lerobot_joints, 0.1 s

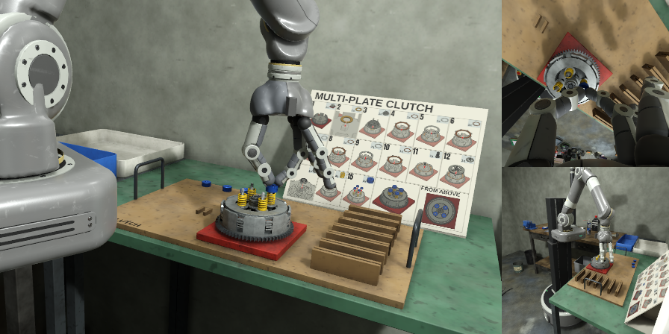R joints -28 22 -29 117 1 52 6, 522 24 134, 0 0 -100, 87 -49 0, 0, tips 0 -13 176, 30 107 171, 0 9 178, -30 98 175. Torso joints 782. Camera -69 -545 360, 66 71 -25, 74 -66 7
{"j1.pos": -28.0, "j2.pos": 21.6, "j3.pos": -28.7, "j4.pos": 117.3, "j5.pos": 0.6, "j6.pos": 52.0, "j7.pos": 6.3, "grip.pos": 0, "thumb_x.pos": 0.0, "thumb_y.pos": -12.8, "thumb_z.pos": 175.7, "index_x.pos": 30.3, "index_y.pos": 107.1, "index_z.pos": 170.9, "middle_x.pos": 0.0, "middle_y.pos": 9.4, "middle_z.pos": 178.5, "ring_x.pos": -30.3, "ring_y.pos": 98.3, "ring_z.pos": 175.4, "t1.pos": 781.7}

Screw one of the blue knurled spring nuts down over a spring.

{"j1.pos": -34.3, "j2.pos": 22.7, "j3.pos": -36.2, "j4.pos": 117.9, "j5.pos": 5.1, "j6.pos": 52.1, "j7.pos": 30.1, "grip.pos": 0, "thumb_x.pos": 0.0, "thumb_y.pos": -3.4, "thumb_z.pos": 171.8, "index_x.pos": 30.3, "index_y.pos": 108.6, "index_z.pos": 170.2, "middle_x.pos": 0.0, "middle_y.pos": -5.9, "middle_z.pos": 171.5, "ring_x.pos": -30.3, "ring_y.pos": 98.2, "ring_z.pos": 175.5, "t1.pos": 780.8}
